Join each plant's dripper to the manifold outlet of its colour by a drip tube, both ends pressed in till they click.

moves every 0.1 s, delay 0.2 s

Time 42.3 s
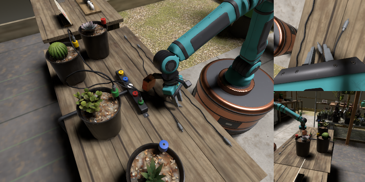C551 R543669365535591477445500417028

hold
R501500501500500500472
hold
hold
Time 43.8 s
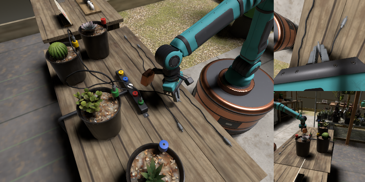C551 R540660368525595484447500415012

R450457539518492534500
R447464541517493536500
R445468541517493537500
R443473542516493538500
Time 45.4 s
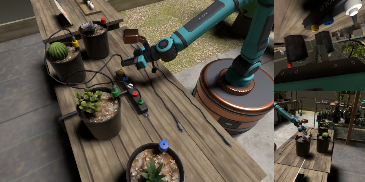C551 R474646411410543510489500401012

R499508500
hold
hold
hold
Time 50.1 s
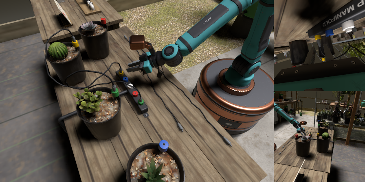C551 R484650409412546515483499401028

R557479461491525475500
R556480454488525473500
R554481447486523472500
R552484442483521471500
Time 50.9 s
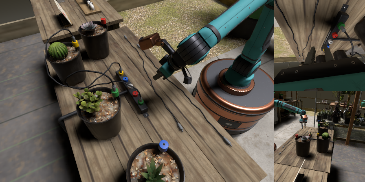C551 R518638380463588530437499423028

R537508436473519475500
R533514438472520476500
R531521441471521478500
R528530445470521481500
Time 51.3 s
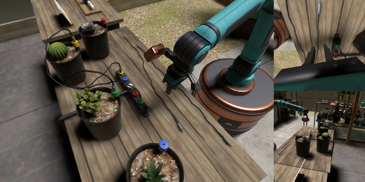C551 R531639359493600507422499438028

R524538452472520484500
R518544462476517487500
R512543474482512491500
R506536486488507495500
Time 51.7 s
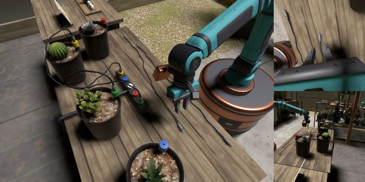C551 R540649341511596475410499457028

R502524494493504498500
R501512499
hold
hold
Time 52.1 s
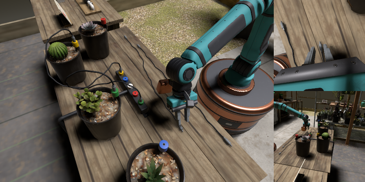C551 R542661335514591461406500465028

hold
R500507501
R499515501
R499524502
R499526502500499500500
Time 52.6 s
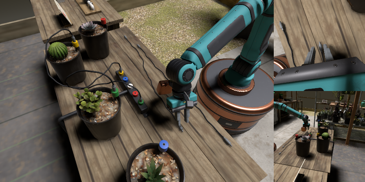C551 R542662335514591460406499465028

R499522502
R500516501
R500509501
hold
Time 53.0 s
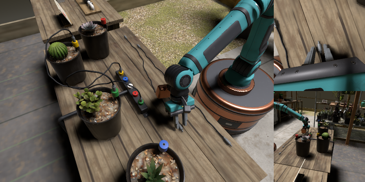C551 R541671336515591461407500465028

hold
R501501501500500500472
hold
hold
R499501500
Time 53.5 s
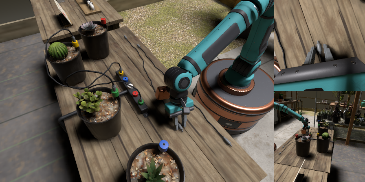C551 R541672336515591460407500464028

hold
hold
R500493500502500501500
R499481501505499502500
R498460504510497504500
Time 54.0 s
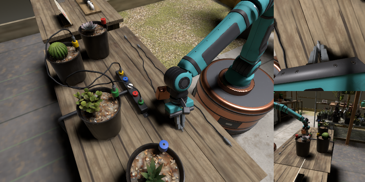C551 R541672336515591460407500464012

R497440509515494507500
R494429517520489510500
R489428524524485513500
R485434531526480515500
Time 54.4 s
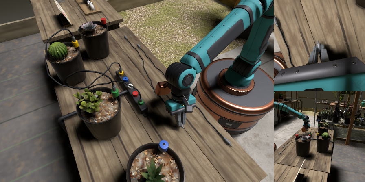C551 R541662337513594469408500462012

R482442535527478517500
R479450539526476520500
R476457541526476522500
R473464543525476524500
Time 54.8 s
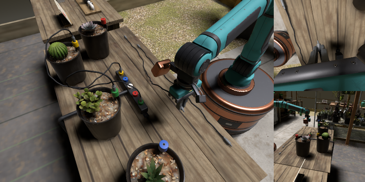C551 R537641345501600497417499444012

R470471544524477526500
R467479544522477528500
R463485543520477530500
R459494539518476531500
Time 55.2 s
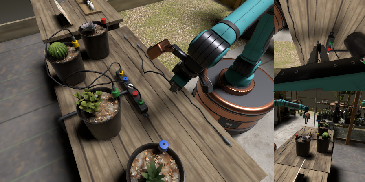C551 R529629358474594522435500424012

R454503533515475531500
R450514525512473530500
R447523517509472528500
R447535509506472525500
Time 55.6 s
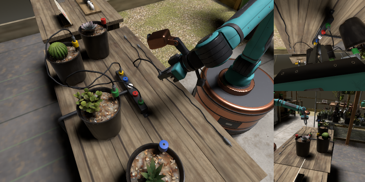C551 R516626371439574529457500410012

R451544503504473521500
R462550500502478515500
R473551499501484510500
R484542499500490506500
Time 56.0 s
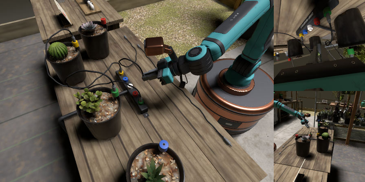C551 R498634375414550513485500401012

R491531500
R497517500
hold
hold
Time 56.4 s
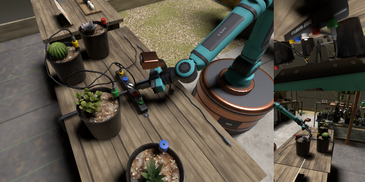C551 R491649375409541500500500400012

R501500501
hold
hold
R500502501
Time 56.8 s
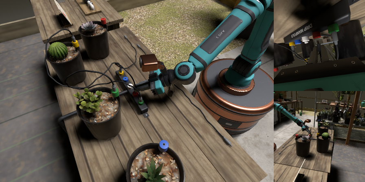C551 R491651375409541500500500400012

R500506501
R500510501
R500512501500500499500
hold
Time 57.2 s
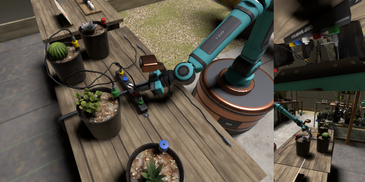C551 R491653375409541500500500400012

R500505501
hold
hold
hold
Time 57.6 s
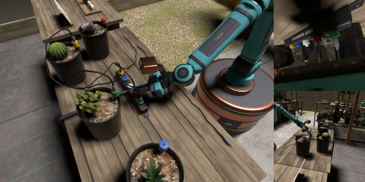C551 R491655375409541500500500400012

hold
R500505501
R500509501500500498500
R500513501500500497500
R500516501500500496500
R500518501
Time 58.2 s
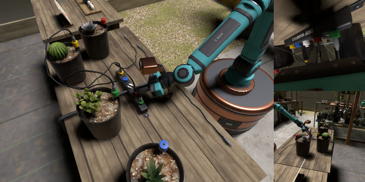C551 R491655375409541500500500400012

R500518501
hold
R500514501
R500509501500500497500
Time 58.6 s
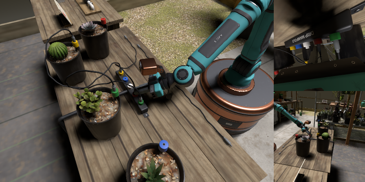C551 R491656375409541500500500400012

R500504501500500498500
R500501501500500499500
R500499501500500500500
R500498501
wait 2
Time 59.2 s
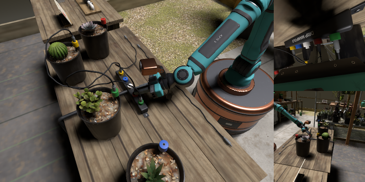C551 R491656375409541500500500400012

R500498501500500500516
hold
hold
R501498501
R503497501
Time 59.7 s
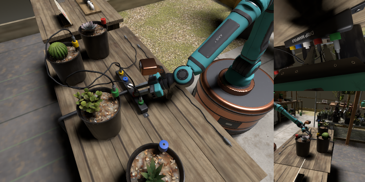C551 R490656375409541500500500400028

R509494501500500499500
R518490502500500498500
R531482507500500493500
R541475512500500487500
R543471518501499482500
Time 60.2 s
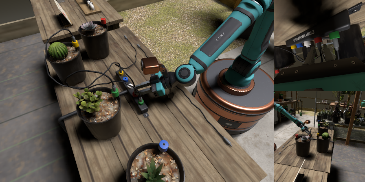C551 R495654376410543500500500400028

R539473522501498479500
R531476525501496478500
R524478528501495478500
R518479533501492478500
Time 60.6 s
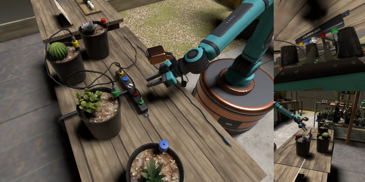C551 R507646381419558500501501400028

R513479537502490478500
R508481543502487477500
R503480548503484477500
R498482556504480478500
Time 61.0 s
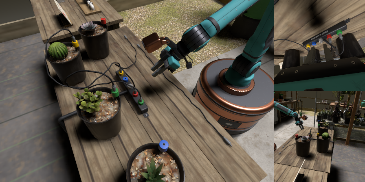C551 R512640392436576495510501400028

R492483561505477479500
R487485566506474481500
R482488569508473482500
R479490572509471484500
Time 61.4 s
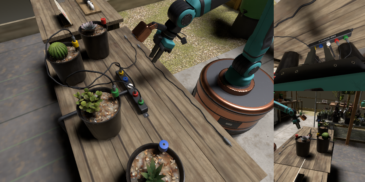C551 R511634410459590487531501405028

R476492573510470485500
R474495574511469486500
R473498574512469487500
R472501574513468489500
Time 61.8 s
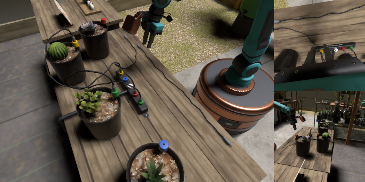C551 R504631436483598487563500423028

R471504574514467490500
R470507573515467492500
R470511573516467493500
R470515572517466494500
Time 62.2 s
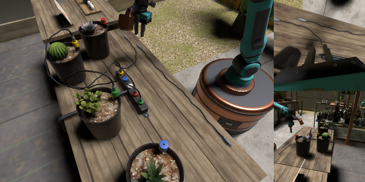C551 R496632457497600495585500447028

R471518571517466496500
R471522569518466497500
R471526567519466499500
R471532565519466501500
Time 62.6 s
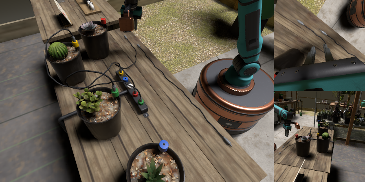C551 R486637481502599512598500482028

R473538561519468503500
R478542551517472504500
R483543538514478504500
R489536523510486503500
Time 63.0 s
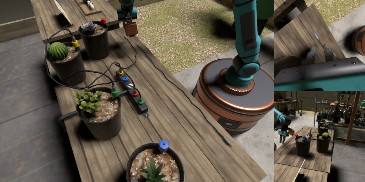C551 R477648502494595531598500519028

R494527512
R498515504503497502500
hold
hold
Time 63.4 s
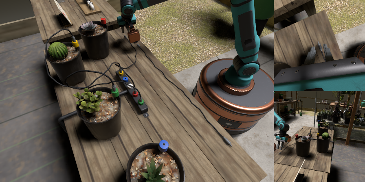C551 R473661511486591539594500534028

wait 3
R501498499
R501498498
hold
hold
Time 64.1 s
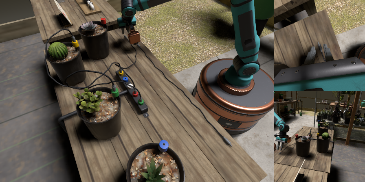C551 R473661511485591540594500535028

hold
R501506500500495500500
R501514500500490500500
R501523501500488500500
R501526500500489500500
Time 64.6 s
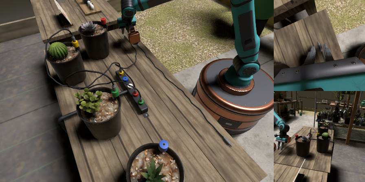C551 R473662510485591539594500535028

R500522500500492500500
R501516500
R501508500
hold
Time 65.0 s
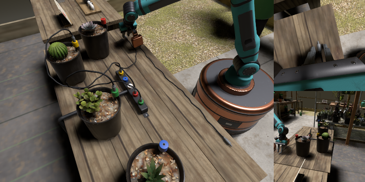C551 R473670510480591537588500547028

hold
R501500499500500500472
hold
hold
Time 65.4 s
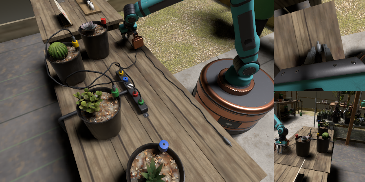C551 R473672511480591537588500548028

hold
R501500500
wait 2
R501491499499501500500
R501479499497502499500
R499458496492505496500
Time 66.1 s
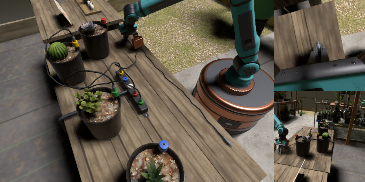C551 R473672511480591537588500548012

R498439494487509494500
R495426490481513491500
R494421486477517490500
R492421483473520490500
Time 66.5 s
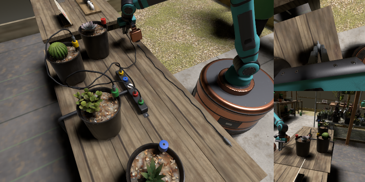C551 R473659509486595529591501542012

R490423480471522491500
R489425479469523493500
R487428477468524495500
R485430474467524497500
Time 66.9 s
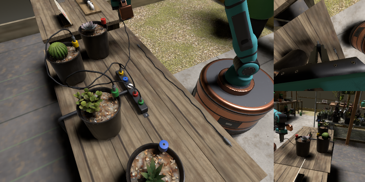C551 R469634504499600502598500521012

R482433472467525499500
R479439469466525502500
R476447467465525504500
R475458466465524507500
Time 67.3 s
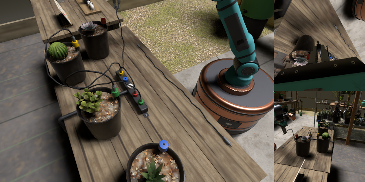C551 R464612496497594467600500493012

R474471465465524510500
R474488467465523512500
R475502469466523514500
R477518474470520514500
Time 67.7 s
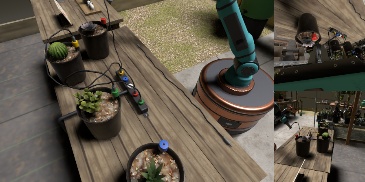C551 R455600485478574437594500467012

R481528479476517512500
R487530485485512509500
R493526491492507505500
R498515496
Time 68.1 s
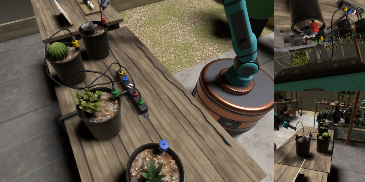C551 R448605477454546424585500448012

hold
hold
hold
hold
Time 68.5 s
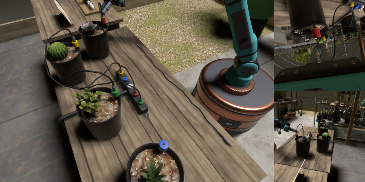C551 R446610475449542425583500444012

hold
hold
hold
hold
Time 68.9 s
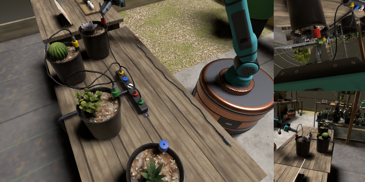C551 R446611475449542425583500444012

R501501499
R501505499
R501509499
R501511499
R502508500
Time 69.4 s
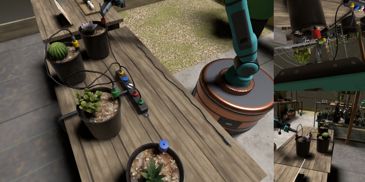C551 R446612475449542425583500444012

hold
hold
hold
hold
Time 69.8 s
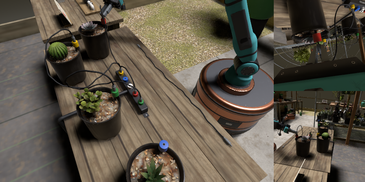C551 R446614475449541424583501444012

R501504499501500499500
R501508499502500498500
R501512499
R501515499503500498500
R501516499
R501513499
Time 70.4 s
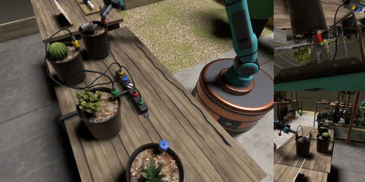C551 R446615475449542425583501444012

R501514499
R501513499
R501508499502499498500
R501503499501499499500
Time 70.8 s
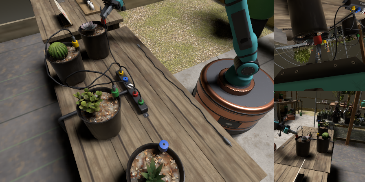C551 R446616475448541425583501444012

R501499499500499499500
R501497499499500500500
R501496499
hold
